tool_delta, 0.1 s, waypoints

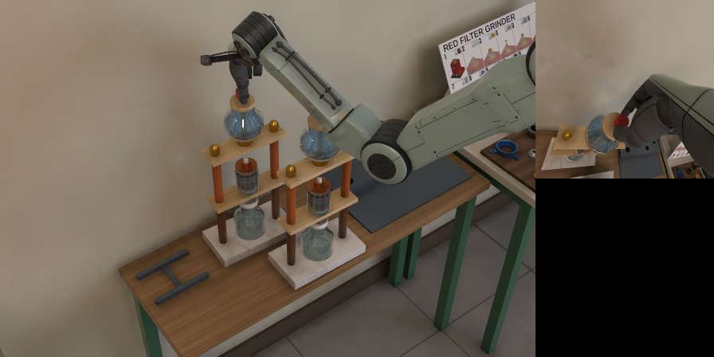R -80 1032 1394, -1 100 4, -13 -4 99, 12, tips 21 35 149, 20 79 150, 9 54 76, -14 52 67. Base. Camera 1509, -2 68 73, 100 2 0

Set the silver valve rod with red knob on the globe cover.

R500500499501500500515t499488500i499510500m500500507r501497507 B500500500
